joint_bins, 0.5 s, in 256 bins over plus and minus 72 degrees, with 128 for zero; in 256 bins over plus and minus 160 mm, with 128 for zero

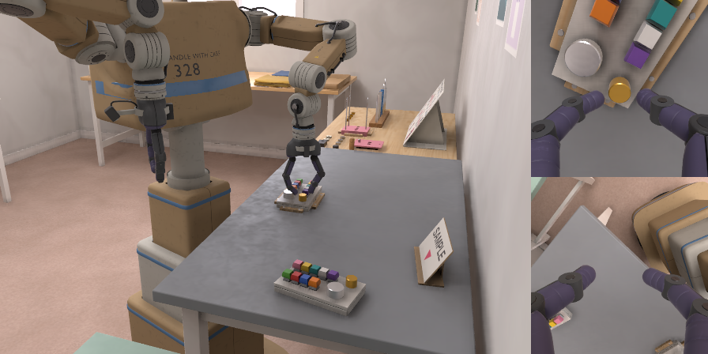R joints 126 52 -120 136 -75 14 18, 283 -320 1062, 0 0 -100, -88 47 0, 42, tips 0 -30 146, 0 29 146. L joints 88 11 -113 100 -68 -7 49, 328 126 897, 0 0 -100, 65 76 0, 28, tips 0 23 146, 0 -21 147. Torso joints 590. Base. Camera 1040 -880 1378, -60 72 -34, 77 64 -1

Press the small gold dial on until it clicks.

128 128 128 128 128 128 128 84 128 128 128 128 128 128 128 128 129 129 127 128 129 41 128 124 129 128 133 128 128 128 128 128
